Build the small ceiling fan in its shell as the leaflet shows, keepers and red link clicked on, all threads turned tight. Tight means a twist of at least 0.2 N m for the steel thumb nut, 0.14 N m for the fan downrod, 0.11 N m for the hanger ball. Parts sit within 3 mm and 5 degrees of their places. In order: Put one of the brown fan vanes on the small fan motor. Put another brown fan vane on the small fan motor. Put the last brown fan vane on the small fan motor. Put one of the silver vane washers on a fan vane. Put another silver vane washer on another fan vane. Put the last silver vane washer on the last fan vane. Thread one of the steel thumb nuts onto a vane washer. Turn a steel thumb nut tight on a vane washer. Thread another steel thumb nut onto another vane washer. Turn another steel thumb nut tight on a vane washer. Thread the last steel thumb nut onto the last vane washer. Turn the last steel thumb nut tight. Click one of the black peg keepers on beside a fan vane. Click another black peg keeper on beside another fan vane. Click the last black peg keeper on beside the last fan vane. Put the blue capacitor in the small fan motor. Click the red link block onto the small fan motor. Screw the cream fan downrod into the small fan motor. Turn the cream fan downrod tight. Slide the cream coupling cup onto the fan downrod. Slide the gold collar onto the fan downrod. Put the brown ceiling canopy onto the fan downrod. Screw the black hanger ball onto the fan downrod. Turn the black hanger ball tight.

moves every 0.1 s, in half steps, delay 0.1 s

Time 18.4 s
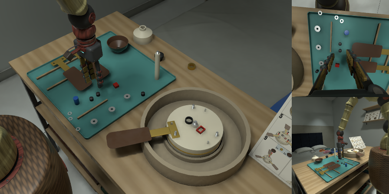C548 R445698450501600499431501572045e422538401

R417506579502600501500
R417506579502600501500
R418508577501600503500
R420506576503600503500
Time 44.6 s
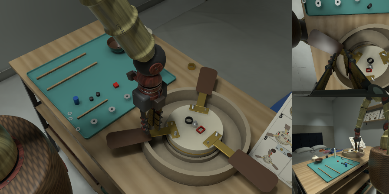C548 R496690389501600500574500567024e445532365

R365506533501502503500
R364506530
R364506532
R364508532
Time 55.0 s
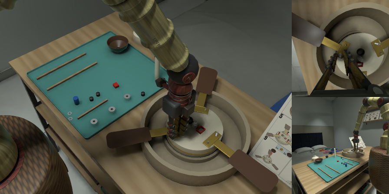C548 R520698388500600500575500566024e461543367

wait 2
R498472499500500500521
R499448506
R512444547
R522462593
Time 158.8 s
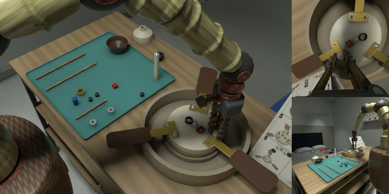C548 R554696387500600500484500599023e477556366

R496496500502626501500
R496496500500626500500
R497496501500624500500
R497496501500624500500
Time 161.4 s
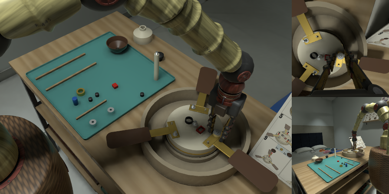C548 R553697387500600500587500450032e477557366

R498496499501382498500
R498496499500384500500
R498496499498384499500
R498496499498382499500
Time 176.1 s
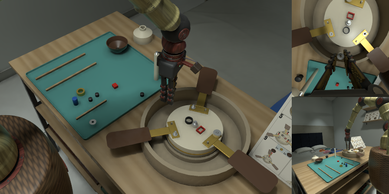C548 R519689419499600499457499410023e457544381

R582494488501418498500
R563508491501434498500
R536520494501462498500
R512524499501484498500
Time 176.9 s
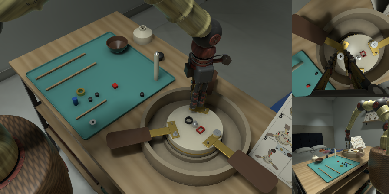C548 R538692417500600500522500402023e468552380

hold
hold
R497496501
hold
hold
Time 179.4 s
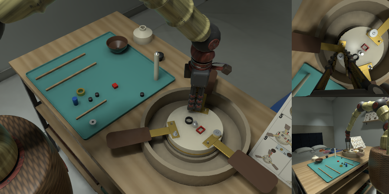C548 R538695417500600500478500402023e469554381

R499500497500626500500
R499500497500626500500
R497500497500626500500
R497500497500626500500
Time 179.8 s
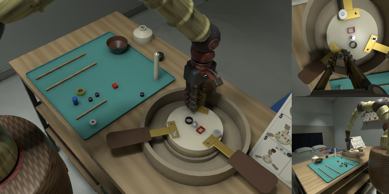C548 R538696417500600500411500455023e469554381

R497500497500626500500
R497500497502624501500
R497500497502624501500
R496500498500626500500
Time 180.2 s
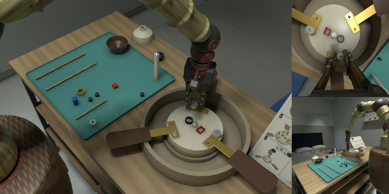C548 R538696416500600500409500541023e469554381

R496500498500626500500
R496500498502626501500
R496500498502626501500
R496500498502626501500
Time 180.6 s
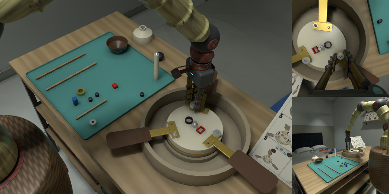C548 R538696416500600500474500597023e469554381

R496500500502624501500
R496500500502624501500
R496500500502626501500
R497500501502626501500
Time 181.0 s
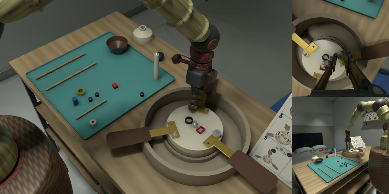C548 R538696417500600500558500581023e469554381

R497500501502626501500
R497498501500626500500
R497498501500626500500
R498498499502624501500
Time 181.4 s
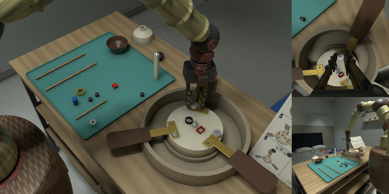C548 R538696417500600500600500505023e469554381

R500498500502624501500
R500498500500616500500
R500498500500574500500
R498498499500530500500
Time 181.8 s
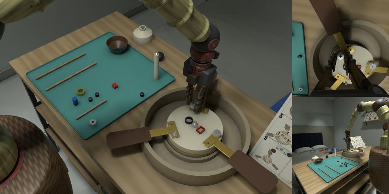C548 R538696417500600500571500430023e469554381

hold
hold
R498498499500500500510
R498498499500500500509
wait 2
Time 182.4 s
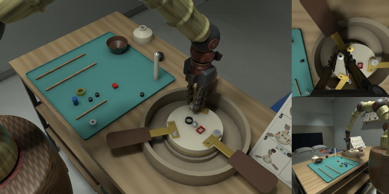C548 R538696417500600500567500426023e469554381

hold
hold
R498496499501492498500
R497496497501450498500
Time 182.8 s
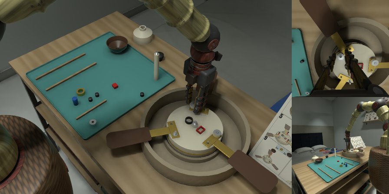C548 R538696417500600500567500426032e469555381

R497496497500406500500
R497494497500382500500
R499496497500376500500
R497496497500376500500
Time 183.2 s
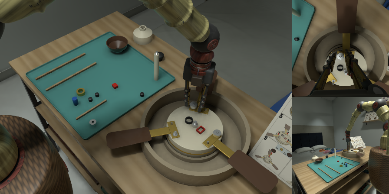C548 R538696417500600500599500483032e469554381

R499496497500376500500
R499496497500376500500
R499498497500376500500
R498498499500376500500
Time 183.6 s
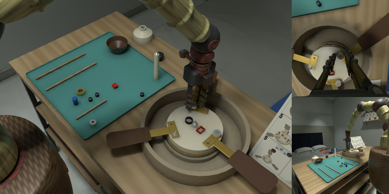C548 R538696416500600500575500566032e469554381

R498496499500376500500
R499496497501376498500
R501496498501376498500
R499496497498376499500
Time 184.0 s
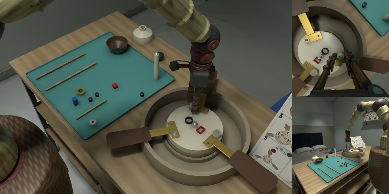C548 R538696416500600500497500600032e469554381

R500496500498376499500
R500498500500376500500
R500498500500376500500
R498496499501376498500
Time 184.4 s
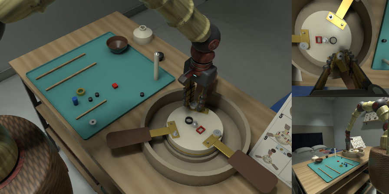C548 R538696417500600500421500561032e469554381

R498496499501376498500
R498496499500376500500
R498498499500376500500
R497498501500376500500
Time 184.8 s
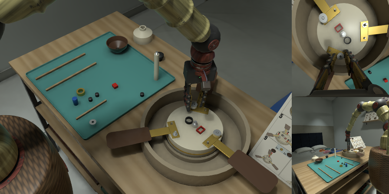C548 R538696417500600500403500477032e469554381

R498496499501376498500
R498496499501376498500
R496496498498378499500
R496498498498376499500
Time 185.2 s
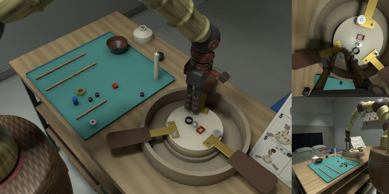C548 R538696417500600500456500410032e469554381

R497496501500384500500
R498496499500426500500
R498496499500470500500
hold
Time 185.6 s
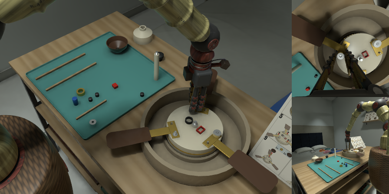C548 R538696417500600499521499402032e469554381

hold
R498496499501502498468
hold
hold
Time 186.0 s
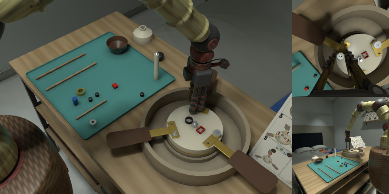C548 R538696417500600500521500402032e469554381

hold
hold
hold
hold
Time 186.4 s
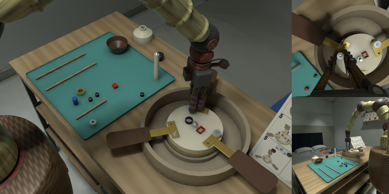C548 R538696417500600500521500402024e469554381

hold
R500496500502508501500
R500496500502548501500
R500496500500594500500
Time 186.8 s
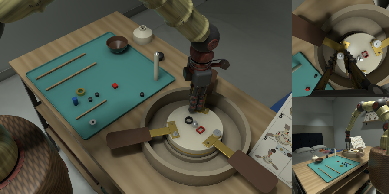C548 R538696417500600500516500401023e469554381

R500496500500618500500
R501496498500624500500
R501496498500624500500
R499498497500624500500
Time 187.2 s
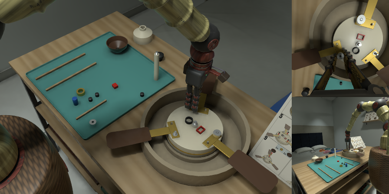C548 R538696417500600500438500422023e469554381

R499498497502624501500
R499498497502624501500
R499498497500624500500
R499498497500624500500
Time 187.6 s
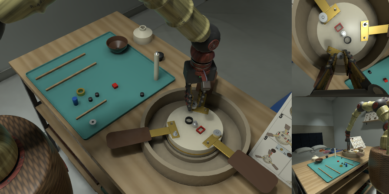C548 R538696417500600500400500498023e469554381

R497498497500624500500
R497496497500624500500
R497496497500624500500
R497496497502626501500
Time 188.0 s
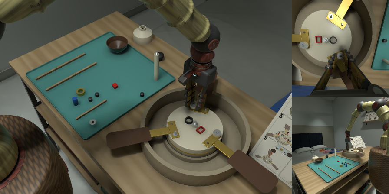C548 R538696417500600500435500576023e469554381

R495496496502626501500
R495496496500624500500
R495496498500624500500
R495496498502624501500
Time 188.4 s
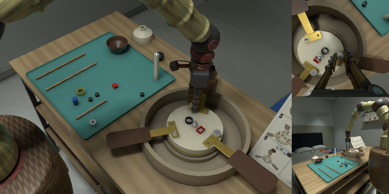C548 R538696417500600500519500598023e469554381

R495498498502624501500
R496498498502624501500
R496496500500624500500
R496496500500624500500
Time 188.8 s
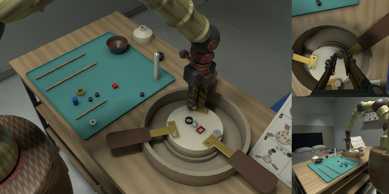C548 R538696416500600500588500548023e469554381

R496496500502624501500
R497498501502624501500
R497496501500624500500
R497496501500616500500
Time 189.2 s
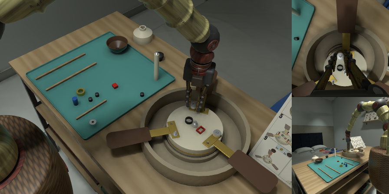C548 R538696417500600500593500462023e469554381

R497496501502574501500
R497496501502530501500
hold
hold
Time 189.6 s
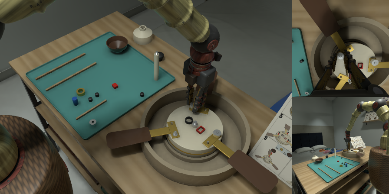C548 R538696417500600500567500426023e469554381

R498496499500500500510
R498496499500500500509
hold
hold
hold
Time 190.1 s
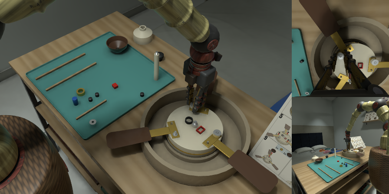C548 R538696417500600500567500426023e469554381

hold
R498498499500492500500
R498498499500450500500
R498498499500406500500
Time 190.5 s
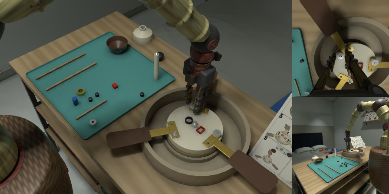C548 R538696417500600500568500427032e469554381

R499496497500382500500
R499496497500376500500
R499496497500376500500
R496496498500376500500
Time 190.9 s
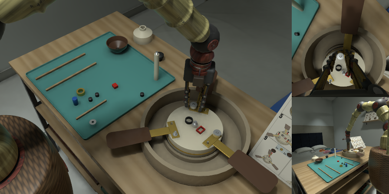C548 R538696417500600500600500494032e469554381

R497496497500376500500
R499496497500376500500
R501498498500376500500
R500498500500376500500
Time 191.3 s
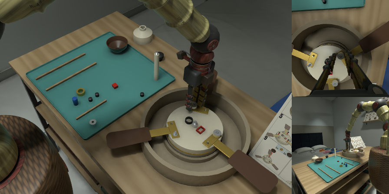C548 R538696416500600500568500573032e469554381

R498498499500376500500
R499496497500376500500
R499496497500376500500
R501496498501376498500
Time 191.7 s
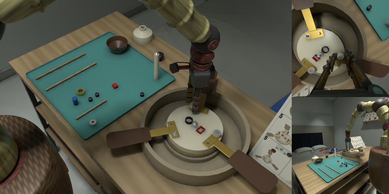C548 R538696417500600500486500599032e469554381

R500496500501376498500
R498496499500376500500
R498496499498376499500
R498498499500376500500
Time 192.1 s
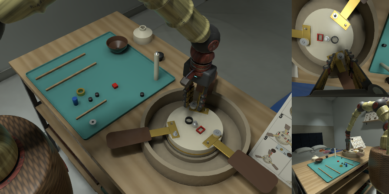C548 R538696417500600500414500552032e469554381

R497498501500376500500
R498496499500376500500
R498496499501376498500
R498496499501376498500
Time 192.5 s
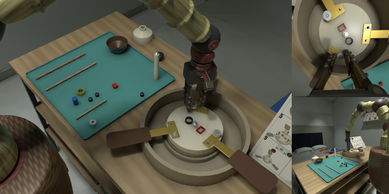C548 R538696417499600500406499466032e469555381

R498496499500376500500
R498496499498376499500
R498498499501376498500
R496498500501384498500
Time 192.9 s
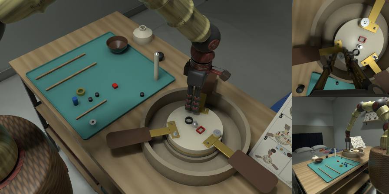C548 R538696417500600500467500406032e469555381

R496496498500426500500
R498496499500470500500
hold
hold
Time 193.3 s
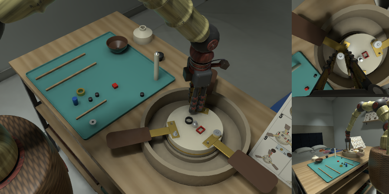C548 R538696417500600500522500402032e469554381

R499496497500502500468
hold
hold
hold
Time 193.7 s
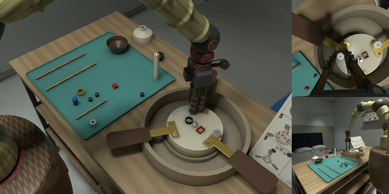C548 R538696417500600500521500402030e469554381

hold
hold
hold
hold
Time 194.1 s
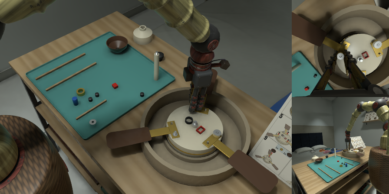C548 R538696417500600500521500402023e469554381

R498496499500508500500
R498496499500548500500
R498496499500594500500
R498496499500618500500
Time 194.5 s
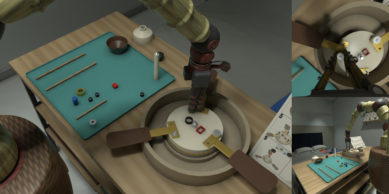C548 R538696417500600500499500400023e469554381

R498496499500624500500
R499496497500624500500
R499496497502624501500
R499496497502624501500
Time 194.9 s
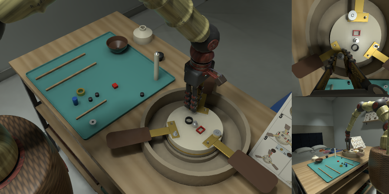C548 R538696417500600500422500437023e469554381

R499496497500624500500
R499496497500624500500
R499496497500624500500
R499496497502624501500
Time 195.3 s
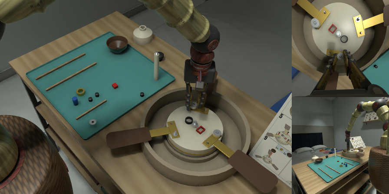C548 R538696417500600500402500520023e469554381

R497496497502624501500
R497496497500624500500
R496496498500624500500
R496496498502624501500
